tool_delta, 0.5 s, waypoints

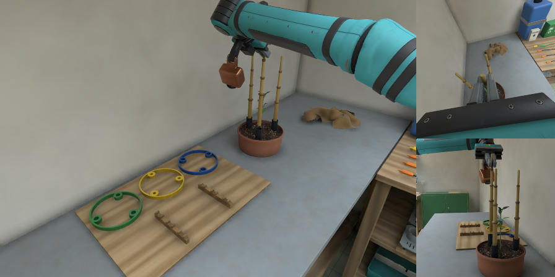R 183 194 900, 57 57 59, 72 0 -69, 7. Base. Camera 590, -1 50 87, 100 3 0

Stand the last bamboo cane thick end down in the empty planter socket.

R488500509500500500493
